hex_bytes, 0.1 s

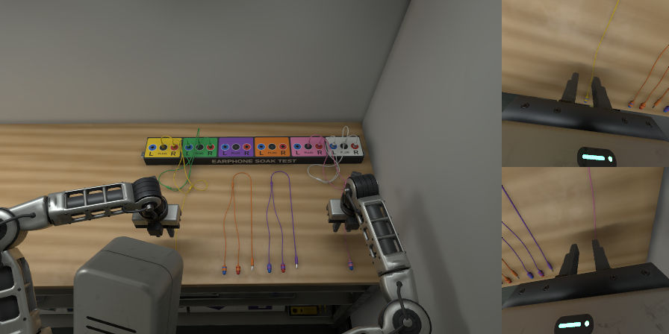R 259 907 423, 0 100 0, 100 0 1, 26. L -230 907 406, 0 100 0, 100 0 -1, 26. Base. Camera 977, 1 82 57, 100 -1 0

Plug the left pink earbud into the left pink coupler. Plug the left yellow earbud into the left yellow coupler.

72C84D8588056FF7E5C3071F84C85B7F670F7D0C3C800800800
